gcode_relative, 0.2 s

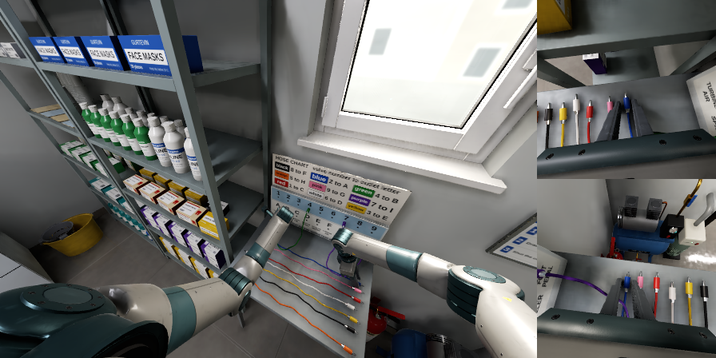R 598 -195 843, -1 -43 -90, -99 13 -5, 23. L 657 268 842, 10 41 -90, 99 -13 5, 25. Base. Camera 138 32 1672, 73 29 -62, 37 -93 0

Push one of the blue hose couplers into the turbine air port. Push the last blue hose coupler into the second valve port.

T1 G91 G1 X0.6 Y0.5 Z-4.5
T2 G91 G1 X0.2 Y-0.4 Z-3.8
